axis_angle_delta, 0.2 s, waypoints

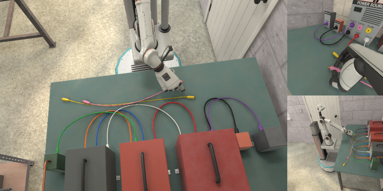R 471 153 831, -14 40 -90, 95 32 0, 2, tips 25 49 154, 26 82 156, 9 62 90, -14 59 81, -31 59 73. Base. Camera 1034 -56 2021, -40 -1 -92, 13 99 -7

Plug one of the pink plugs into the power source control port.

position: -3.3 8.2 3.7; rotation: 0.08 0.00 1.00 4.7; gripper: 0.0; thumb: 0.1 1.1 -0.4; index: 0.2 -0.9 -0.4; middle: 0.0 0.1 0.0; ring: -0.1 0.2 -0.1; little: 0.0 0.0 -0.1
base: 0.0 0.0 0.0
